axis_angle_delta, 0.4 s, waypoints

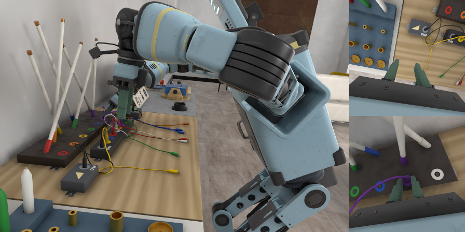R 714 -229 56, 61 0 -79, 0 -100 0, 23. L 478 354 244, 9 1 -100, 0 -100 -1, 41. Base. Camera 325 975 421, 4 -96 -27, -99 -7 9

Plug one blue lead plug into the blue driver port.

right position: -1.9 0.0 4.3; rotation: 0.05 1.00 0.01 3.4
left position: 0.0 0.0 -0.1
base: 0.0 0.0 0.0
